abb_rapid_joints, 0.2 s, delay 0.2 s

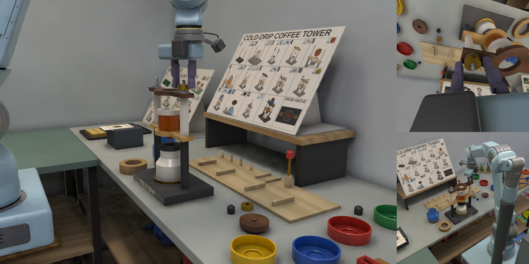R joints 18 16 3 102 -22 73 121, 495 -121 1083, 0 0 -100, -41 91 0, 34. Torso joints 501. Camera 115 -840 1146, 48 85 -21, 87 -49 0
MoveAbsJ [18.0,15.6,3.2,102.3,-21.5,72.9,121.0], vmax, fine, tool0;
g_MoveTo 34.0;
Set_torso [500.7];

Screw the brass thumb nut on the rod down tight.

MoveAbsJ [22.5,16.6,10.8,101.2,-23.8,73.3,75.0], vmax, fine, tool0;
